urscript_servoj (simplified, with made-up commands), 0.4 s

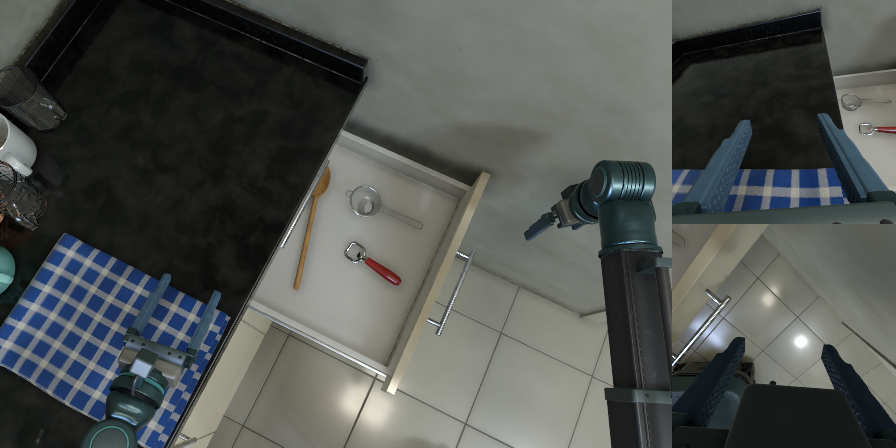R joints 22 143 158 0 -90 -16, 704 -428 757, 0 0 -100, -10 -99 0, 80. L joints 16 85 80 61 -54 100, 775 208 901, 76 -51 -40, -60 -79 -13, 68. Torso joints 507. Camera 584 38 1678, 27 -9 -96, -32 -95 0
right: servoj([0.3776, 0.143, 0.158, 0.0028, -1.5663, -0.2749])
right: rq_move(0)
left: servoj([0.2875, 0.085, 0.080, 1.0608, -0.9464, 1.7440])
left: rq_move(38)
set_torso([0.507])

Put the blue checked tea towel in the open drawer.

left: servoj([0.4881, 0.114, 0.109, 1.0927, -1.2465, 1.6829])
left: rq_move(6)
